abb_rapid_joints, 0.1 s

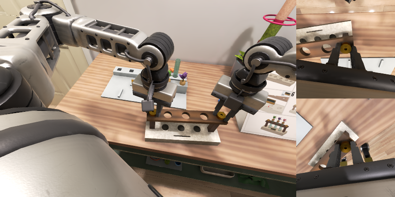R joints 100 8 -108 86 -78 75 74, 433 22 136, 0 0 -100, 2 -100 0, 25. L joints 85 61 -91 136 -96 88 -89, 303 199 136, 0 0 -100, -26 97 0, 26. Torso joints 417. Base. Head 40 49. Camera 99 50 487, 50 42 -75, 64 -77 0
T_ROB_R: MoveAbsJ [100.0,7.7,-107.6,86.0,-78.4,74.5,74.1], vmax, fine, tool0;
T_ROB_R: g_MoveTo 25.2;
T_ROB_L: MoveAbsJ [84.7,60.9,-90.7,136.2,-95.8,88.2,-89.5], vmax, fine, tool0;
T_ROB_L: g_MoveTo 25.8;
Set_torso [416.7];
Set_base [0.0,0.0,0.0];
Set_head [39.9,49.0];

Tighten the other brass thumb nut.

T_ROB_R: MoveAbsJ [99.9,7.3,-108.4,85.6,-78.4,73.8,83.3], vmax, fine, tool0;
T_ROB_R: g_MoveTo 20.3;
T_ROB_L: MoveAbsJ [84.1,60.9,-91.0,135.9,-96.0,87.8,-99.1], vmax, fine, tool0;
T_ROB_L: g_MoveTo 20.0;
Set_torso [415.9];
Set_base [-0.1,0.0,0.0];
